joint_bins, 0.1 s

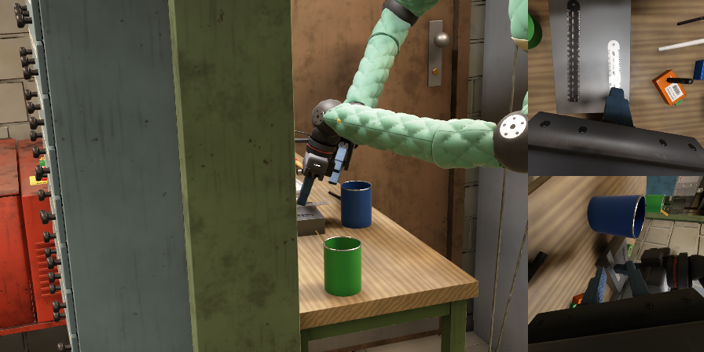R joints -22 64 -25 117 64 -2 49, 506 -347 94, 67 58 -46, 14 51 85, 34. L joints 42 0 -82 84 26 -78 -128, 617 -320 55, 30 -17 -94, -50 -87 0, 0. Torso joints 929. Base. Camera 1532 1246 662, -44 -85 -29, -88 47 -4

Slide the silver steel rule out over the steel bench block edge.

128 128 128 128 128 128 128 79 128 128 128 128 129 127 128 0 128 128 128 128
